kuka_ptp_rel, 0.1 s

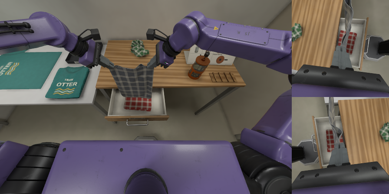R joints 121 44 77 115 96 66 -44, 463 -23 1183, 20 50 -84, 97 0 24, 3. L joints 166 48 23 119 -16 -55 128, 462 170 1184, 22 -50 -84, -97 -1 -24, 3. Torso joints 824. Base. Head 0 62. Camera 113 0 1522, 47 0 -88, 0 -100 0

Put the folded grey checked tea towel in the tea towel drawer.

R: PTP_REL {A1 -0.01, A2 1.00, A3 -0.50, A4 2.56, A5 -0.91, A6 -0.79, A7 1.67}
R: GRIP(0.0)
L: PTP_REL {A1 0.56, A2 2.77, A3 -0.07, A4 2.84, A5 -4.03, A6 0.24, A7 3.06}
L: GRIP(4.2)
